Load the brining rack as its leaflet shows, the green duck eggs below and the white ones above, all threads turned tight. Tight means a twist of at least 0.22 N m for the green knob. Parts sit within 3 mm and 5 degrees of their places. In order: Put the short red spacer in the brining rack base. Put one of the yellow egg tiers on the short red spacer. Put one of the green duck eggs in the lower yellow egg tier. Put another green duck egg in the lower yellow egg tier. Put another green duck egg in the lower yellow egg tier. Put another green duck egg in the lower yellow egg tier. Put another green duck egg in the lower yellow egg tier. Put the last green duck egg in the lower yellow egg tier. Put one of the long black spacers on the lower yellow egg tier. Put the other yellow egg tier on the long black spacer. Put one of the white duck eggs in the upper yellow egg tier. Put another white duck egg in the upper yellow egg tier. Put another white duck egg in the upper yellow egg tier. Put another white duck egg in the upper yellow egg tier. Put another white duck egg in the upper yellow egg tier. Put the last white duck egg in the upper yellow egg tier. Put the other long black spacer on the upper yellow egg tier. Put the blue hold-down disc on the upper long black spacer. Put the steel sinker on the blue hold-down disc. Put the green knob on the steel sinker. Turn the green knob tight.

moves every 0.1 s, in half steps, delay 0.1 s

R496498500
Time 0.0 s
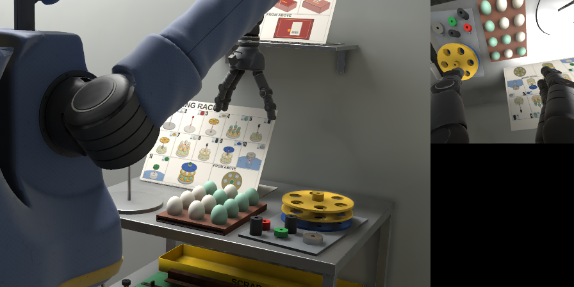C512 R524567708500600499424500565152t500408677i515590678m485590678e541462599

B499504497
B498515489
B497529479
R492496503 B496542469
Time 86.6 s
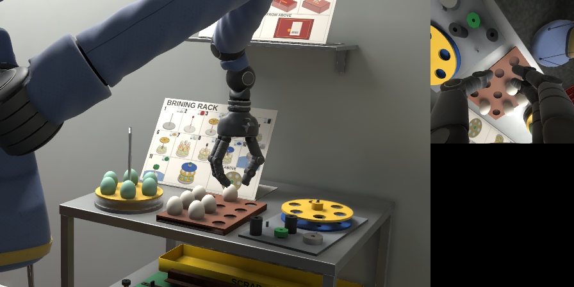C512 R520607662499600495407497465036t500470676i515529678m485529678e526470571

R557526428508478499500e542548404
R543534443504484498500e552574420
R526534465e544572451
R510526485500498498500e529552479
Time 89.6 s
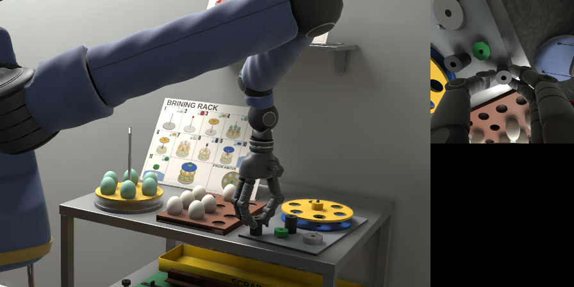C512 R533628647500600500413500451021t500477676i515521678m485521678e542493549

R496468500
R485448508500508500500
R469436521500516500500e485468510
R449428536498524500500e481464528
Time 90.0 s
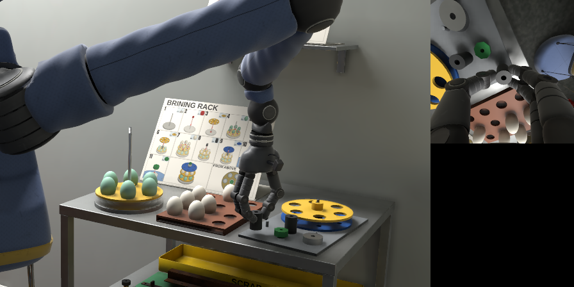C512 R532622647500600500412500453021t500477676i515521678m485521678e541491548

R434430549498528500500e481466540
R425432556500532500500e480468546
R423434555500532502500e480468548
R421436553500532502500e478472550
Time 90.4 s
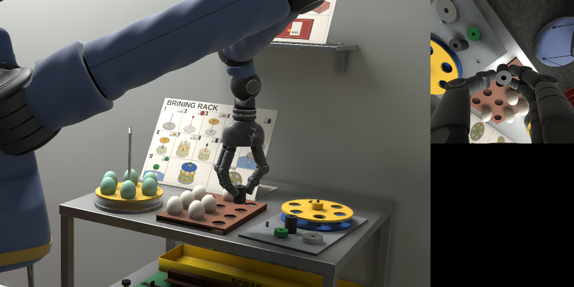C512 R522610655500600500405500468021t500477676i515521678m485521678e536482556

R423436555500532500500e478472552
R423438555500532500500e476474554
R421438557500534502500e473474555
R421440557500532502500e471476555
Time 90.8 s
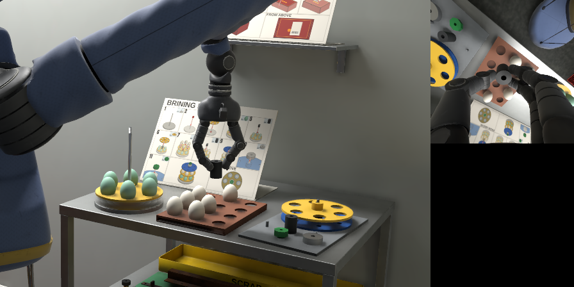C512 R504595668500600500400500495021t500477676i515521678m485521678e530475567

R419440557500532502500e469476557
R419444557500532502500e469478559
R419446557500532500500e467480561
R419448559500532500500e451462559
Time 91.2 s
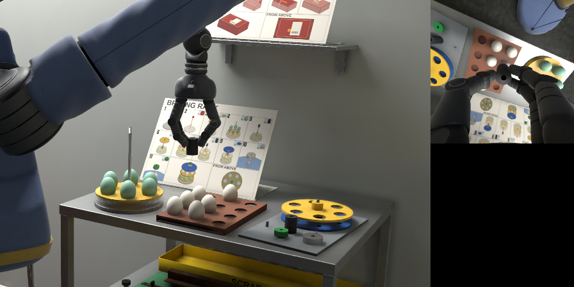C512 R487583680500600500402500519021t500477676i515521678m485521678e523469580

R414448560500532500500e437448557
R414450560502532500500e441460557
R414456560502532500500e453480561
R416462561500532502500e458492566
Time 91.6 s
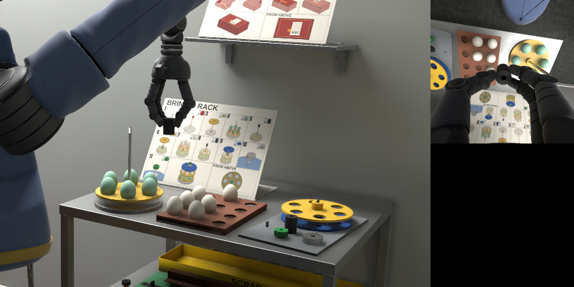C512 R470572692500600500409500542021t500477676i515521678m485521678e510460593

R416464561500532502500e456496567
R421472555500528500500e458500562
R430478548502520500500e462500552
R452486533502512500500e468494532
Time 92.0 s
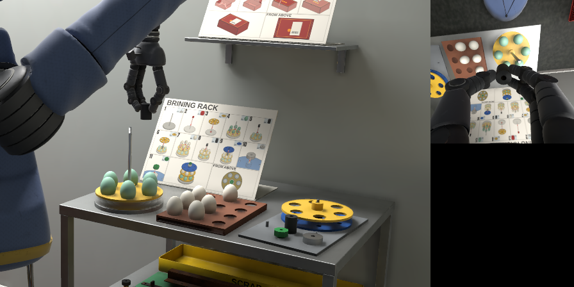C512 R453566704500600499421500561021t500477676i515521678m485521678e500458607

R472492519e476488515
R485496508t500511496m500490496e487492507
hold
hold
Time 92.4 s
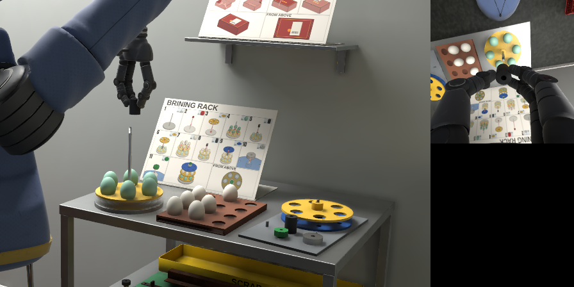C512 R446564709500600500424500565021t500477676i515521678m485521678e494455611

hold
R493506493t500510497m500491497
R487516488502500502500t500508498i500493498m500492498
R486530486t500507498i500494498m500493498
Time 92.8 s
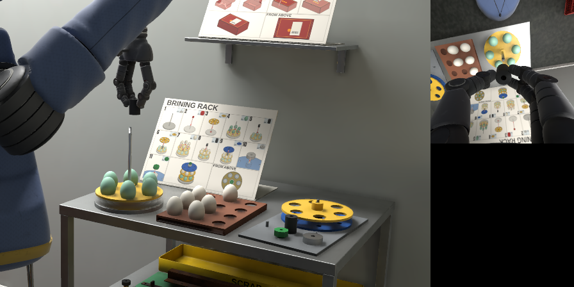C512 R446564709500600500424500565021t500477676i515521678m485521678e495455611

R488538486502500502500i500495499
R491536493t500507498m500494498
R494530497i500496499
R496528500t500506498
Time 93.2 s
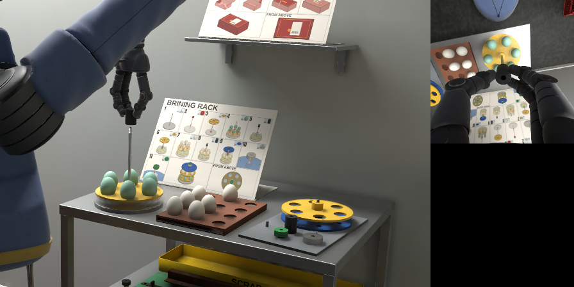C512 R444572706498600502424498565022t500477677i515521678m485521678e499460612

R496528500e505512511
R498536500m500495498
R496544502
R496558500508500497500
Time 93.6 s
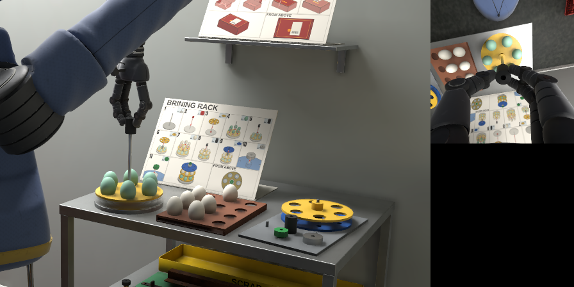C512 R444578706498600502424498565022t500477677i515521678m485521678e501463614

R498562498517500492500
R497556494527500489500e525522491
R495548493534500486500
R495546493538500484500
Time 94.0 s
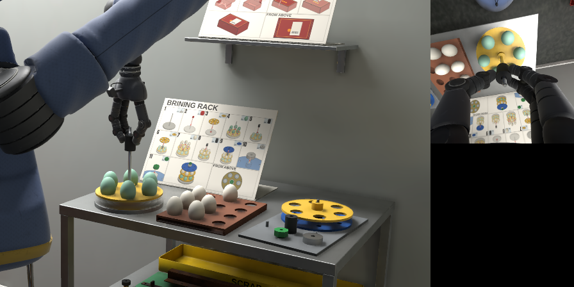C512 R444591706503599512424494565022t500477676i515521678m485522678e505469615

R495548493536502486500
R495558495527502491500
R496568496517500494500e511540525
R498564498e507538527
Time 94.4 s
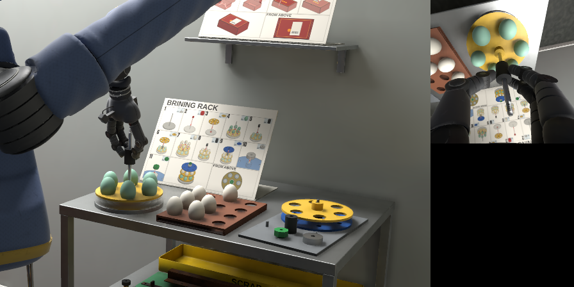C512 R443602706512593535424486563022t500477676i515521678m485523678e508473616

R498550500
R498534500502500498500t500504499m500492497
R498520500t500503499i500497499m500494498
Rt500501500i500499500m500498500
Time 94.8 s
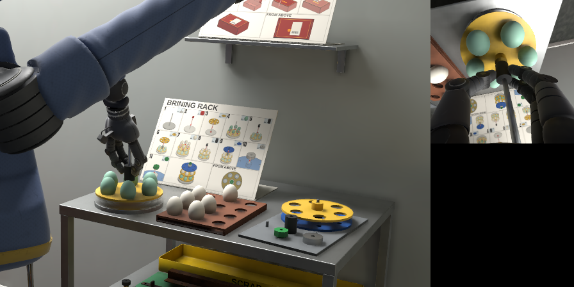C512 R443613706513592538423485562022t500478676i515521678m485523678e509480621

R498498500t500499500i500501500m500501500
Rt500498500i500502500m500502500
Rt500496500i500503500m500503500
Rt500495500i500504500m500504500
Rt500495500i500506500m500504499
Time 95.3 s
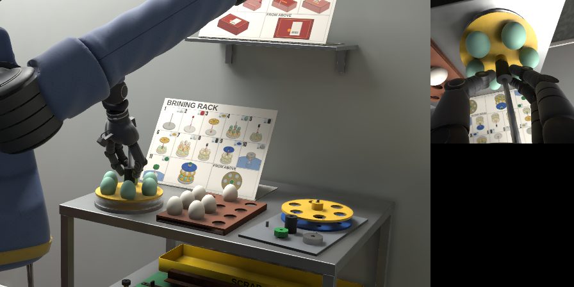C512 R443614705513591538423485562027t500475676i515523678m485526679e509480621

Rm500502499
R496494500i500503500
R495482493
R492462485
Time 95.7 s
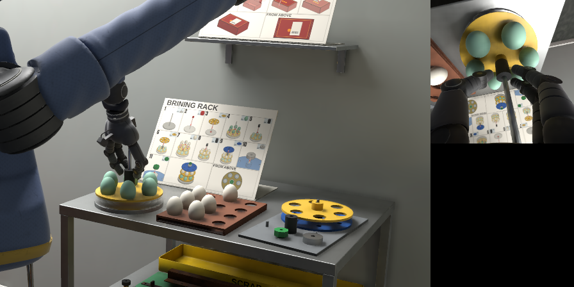C512 R443614705513591539423485562036t500471676i515528678m485529678e509480621

R487434472e497454459
R484416466e492440447
R486410462e495440439
R499420460e506452432
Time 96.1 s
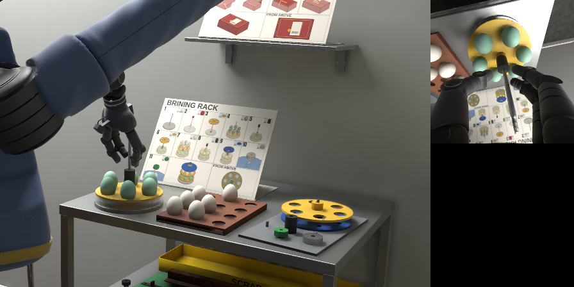C512 R441602700513591539423485562036t500470676i515528678m485529678e508471614

R530442453e528472419
R562468449e551496405
R586494450e566518401
R598510455e570534402
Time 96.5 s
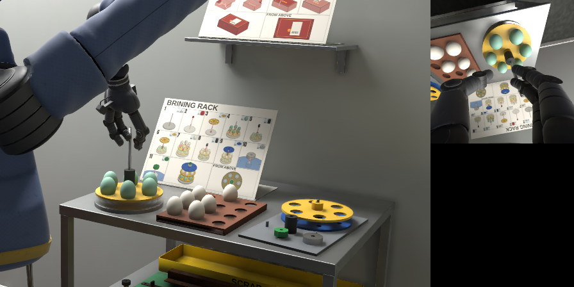C512 R447589691514591539423485562036t500470676i515528678m485529678e512464597

R603516466e567542407
R606518476e561546413
R607518484e556548418
R608520489e550550421
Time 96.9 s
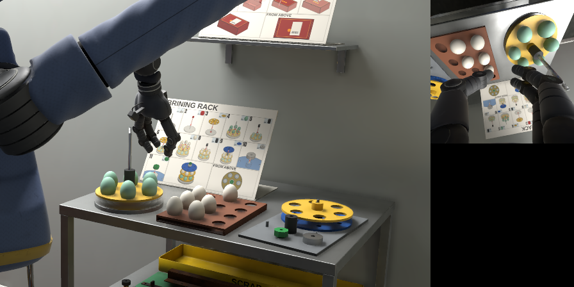C512 R469592683513591539423484562036t500470676i515528678m485529678e526471577

R608518491e543548427
R608520493498502500500e536544432
R609518495494506503500e529540445
R611518497491510505500e523536460
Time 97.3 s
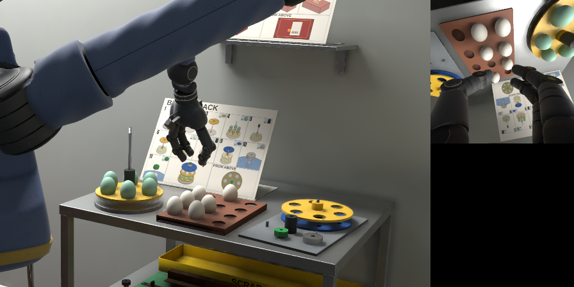C512 R493597681513592538423485562036t500470676i515528678m485529678e535481561

R611518499487512507500e519530476
R609518501485514508500e513524491
R609518501485514508500e510522503
R609518501485514508500e509520513
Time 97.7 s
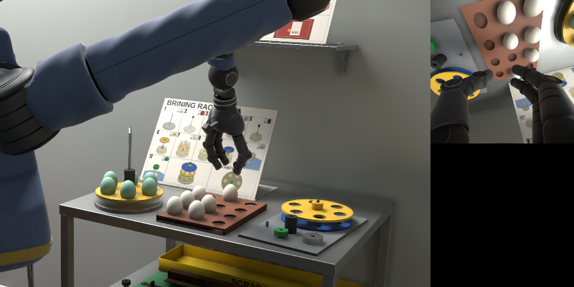C512 R517601680509595529430486570036t500470676i515528678m485529678e538487556

R611516501483516508500e507518525
R610516503483516506500e504518537
R608518503483516506500e501516546
R608518503483514506500
